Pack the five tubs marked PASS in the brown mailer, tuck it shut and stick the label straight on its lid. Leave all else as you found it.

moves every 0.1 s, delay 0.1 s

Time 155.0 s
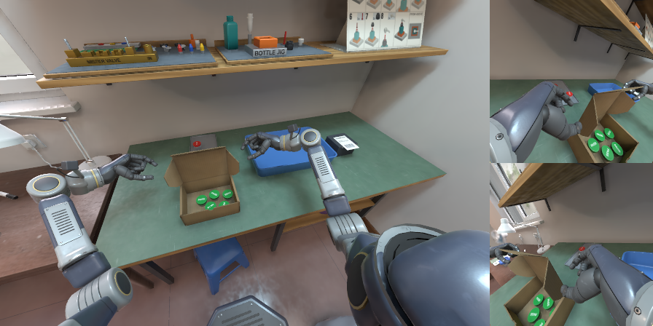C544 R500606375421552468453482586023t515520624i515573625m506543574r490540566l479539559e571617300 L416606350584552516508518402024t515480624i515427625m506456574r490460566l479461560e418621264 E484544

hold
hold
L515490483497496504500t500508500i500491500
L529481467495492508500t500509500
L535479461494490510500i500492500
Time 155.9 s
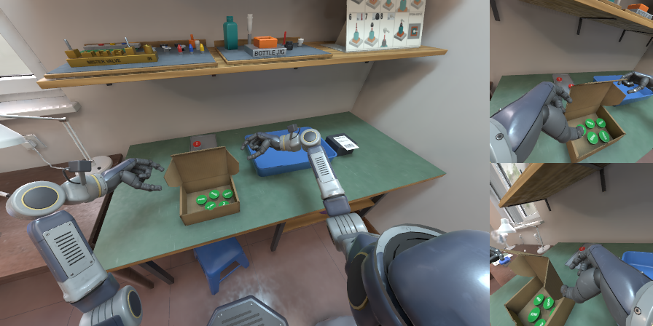C544 R500606375421552468453482586023t515520624i515573625m506543574r490540566l479539559e571617301 L433598333570568523524509403037t515489624i515418625m506456574r490460566l479461560e426628256 E484544

L539512505494492507500
L540520514495493507500
L540525520495493507500
L539527523495493507500
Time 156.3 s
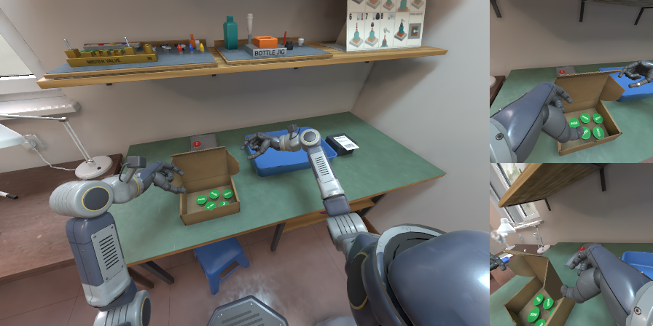C544 R500606375421552468453482586023t515520624i515573625m506543574r490540566l479539559e571617300 L452605336557579525536503407037t515489624i515418625m506456574r490460566l479461560e433630255 E484544

L538527524496493507500
L536526524496492507500
L535525524495492507500
L533523523496493507500
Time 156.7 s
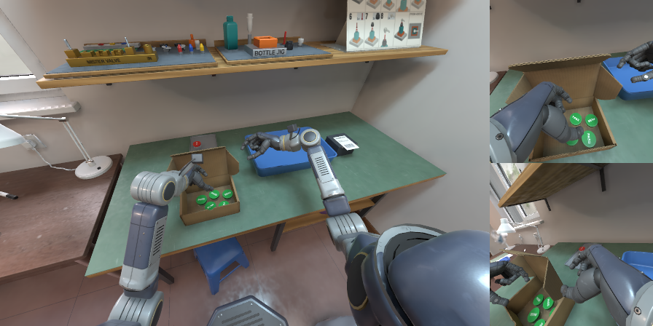C544 R500606375421552468453482586023t515520624i515573625m506543574r490540566l479539559e571617300 L469617347545586524546500411037t515489624i515418625m506456574r490460566l479461560e439628261 E484544

L529521521497494506500e509490520
L519514513498496504500
L507505505499498502500
L501501500
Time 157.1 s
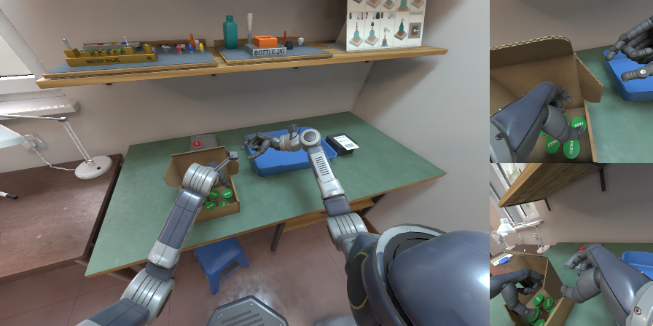C544 R500606375421552468453482586023t515520624i515573625m506543574r490540566l479539559e571617300 L479625355536591522553500415037t515489624i515418625m506456574r490460566l479461560e441625266 E484544

L499500499
hold
hold
hold
hold
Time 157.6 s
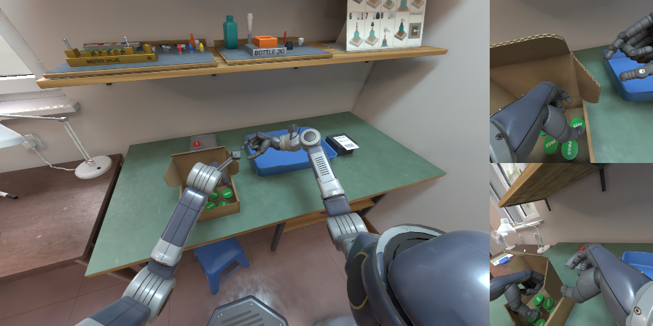C544 R500606375421552468453482586023t515520624i515573625m506543574r490540566l479539559e571617300 L479625356536591522553500415037t515489624i515418625m506456574r490460566l479461560e442625266 E484544

L498499498
hold
L499499499
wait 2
L499514499500499500500
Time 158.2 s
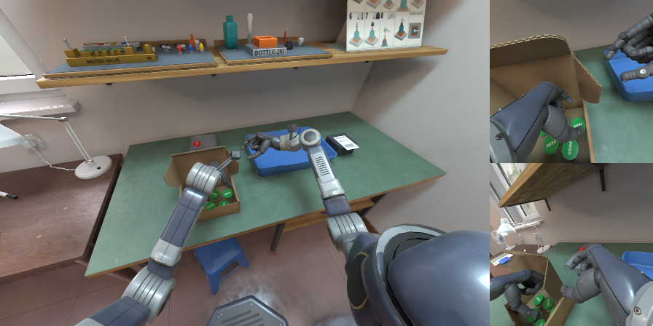C544 R500606375421552468453482586023t515520624i515573625m506543574r490540566l479539559e571617300 L479625356536591522553500415037t515489624i515418625m506456574r490460566l479461560e442625266 E484544

L499530499
L499536498
L500534499t500499500
L500530499
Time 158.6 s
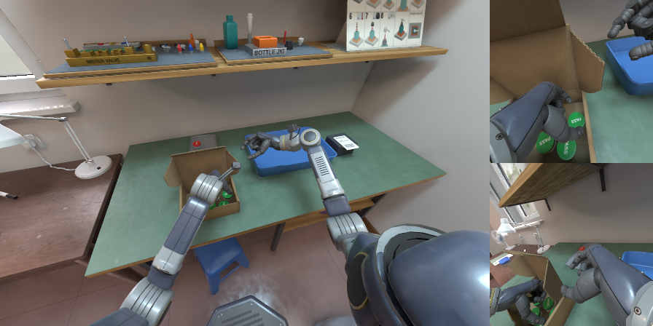C544 R500606375421552468453482586023t515520624i515573625m506543574r490540566l479539559e571617300 L479640356536591523554500416037t515489624i515418625m506456574r490460566l479461560e441629259 E484544

L500525499
L499519499
L499512499
L500506498
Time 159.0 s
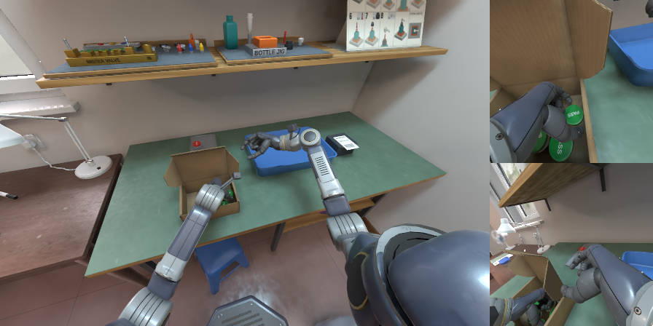C544 R500606375421552468453482586023t515520624i515573625m506543574r490540566l479539559e571617300 L479649356536591523554500416036t515488624i515418625m506456574r490460566l479461560e441631255 E484544

hold
hold
L499499499t500496500i500504500
Lt500495500i500505500
Li500505500
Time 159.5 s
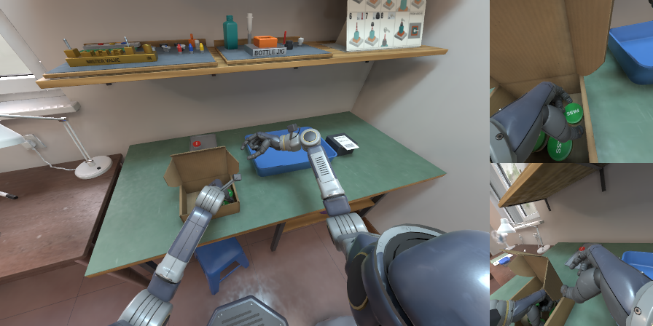C544 R500606375421552468453482586023t515520624i515573625m506543574r490540566l479539559e571617300 L479649356536591523554500416032t515485624i515421625m506456574r490460566l479461560e441631255 E484544

Lt500496500i500505500
Lt500496500i500505500
Li500505500
Lt500498500i500503500
Lt501493499i501507499m500500498r500500498l500500498
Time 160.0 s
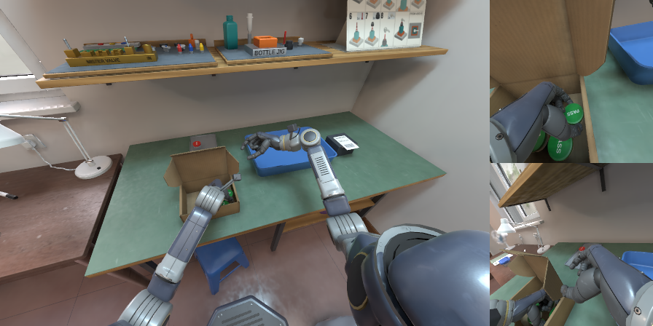C544 R500606375421552468453482586023t515520624i515573625m506543574r490540566l479539559e571617300 L479649356536591523554500416027t515482624i515425626m506456574r490460566l479461559e441631255 E484544

Lt501487498i502513498m500500497r500500497
Lt501486497i502514497m500500497l501500497
Lt501485497i501515497m500500497r500500497l501499497
Lm500500497r500500497
Lm500500497l501500498
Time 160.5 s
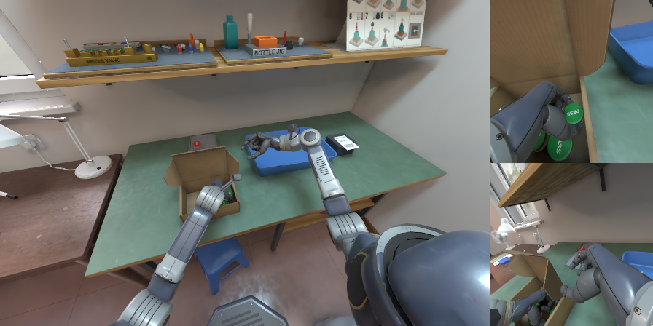C544 R500606375421552468453482586023t515520624i515573625m506543574r490540566l479539559e571617300 L479649356536591523554500416026t515481624i515426625m506456570r490460562l479460556e441631255 E484544

Lm500500497r500500497l500500498
hold
Lm500500497r500499497l500500498
L498498499500498500500
L497497499500496500500m500500497r500499498l500499498
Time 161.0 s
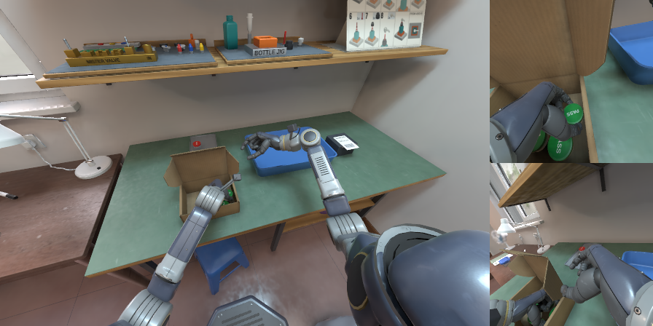C544 R500606375421552468453482586023t515520624i515573625m506543574r490540566l479539559e571617300 L479649356536591523554500416026t515481624i515426625m506456566r490459559l479460553e441631255 E484544

L497498499500495500500
L497499498500495500500
L496500498500496500500m500499498r500499499l500499499
L496500498500496500500t500489498i501511498m500499499
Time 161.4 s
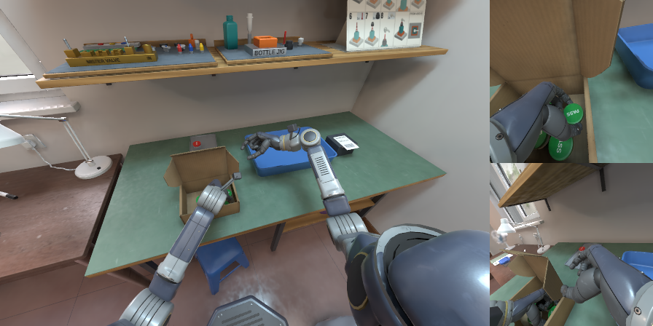C544 R500606375421552468453482586023t515520624i515573625m506543574r490540566l479539559e571617300 L477649356534591525560500420026t515481624i515426625m506456564r490459557l478459552e442631255 E484544

Lt500496500i500504500
L499500499t500501500i500499500m500501501r500501501l500501501
Lt500502500i500498500
Lt500503500i500497500
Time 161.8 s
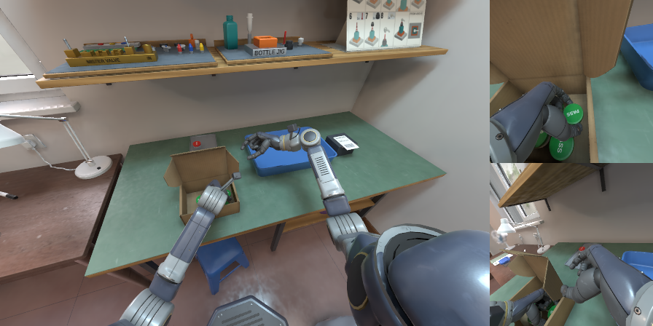C544 R500606375421552468453482586023t515520624i515573625m506543574r490540566l479539559e571617300 L477649355533591526562500422028t515483624i515425626m506456563r490459557l478459552e442631255 E484544

Lt500504500i500496500
Lt500504500i500496500m500500505r500500502l501500502
Lt500502500m500500506r500501506
Lm500500506l501501505
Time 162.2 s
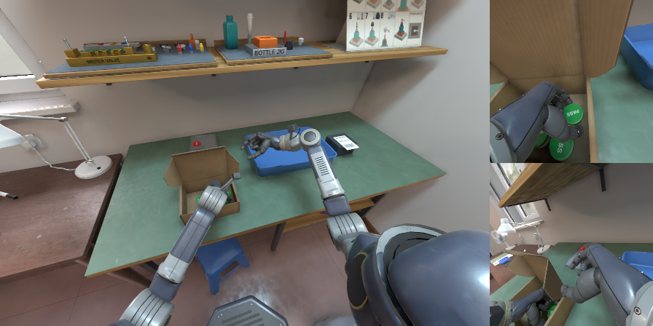C544 R500606375421552468453482586023t515520624i515573625m506543574r490540566l479539559e571617300 L477649355533591526562500422034t515487624i515420625m506457568r490459560l478460554e442631255 E484544

Lm500500506
Lr500500502l500500503
Lm500500503r500500502l500500502
Ll500500502
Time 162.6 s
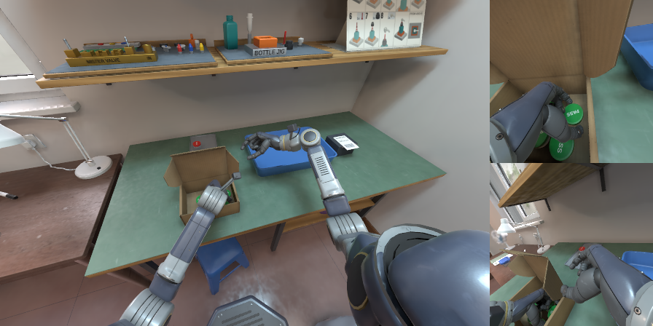C544 R500606375421552468453482586023t515520624i515573625m506543574r490540566l479539559e571617300 L477649355533591526562500422034t515487624i515420625m506457574r490460565l479460559e442631255 E484544

Lm500500501r500500502
hold
L499496499
L499481499
L500465499
L500459499
